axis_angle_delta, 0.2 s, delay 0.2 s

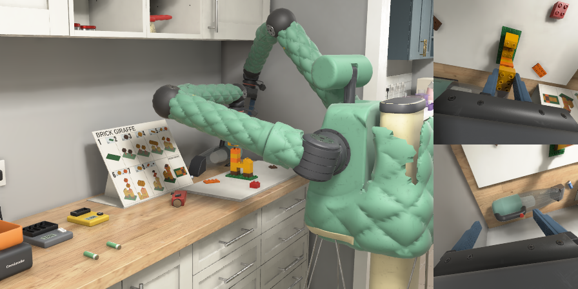R 730 -467 260, 11 14 -98, -1 99 14, 110. L 615 -187 167, 0 0 -100, 4 100 0, 31. Camera -544 1833 576, 52 -84 -18, -85 -53 0

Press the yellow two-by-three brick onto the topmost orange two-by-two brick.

right position: 0.2 -0.1 -0.2; rotation: 0.21 0.92 0.33 0.1
left position: 0.1 -0.1 -0.2; rotation: 0.39 0.73 0.56 0.1; gripper: 2.3
